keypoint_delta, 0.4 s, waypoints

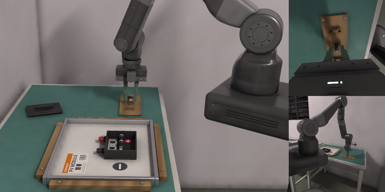R -34 536 1333, 0 100 0, 100 0 3, 24. Camera 1299, 1 37 93, 100 -3 0

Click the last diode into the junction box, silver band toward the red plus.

R500495500524501501476501500
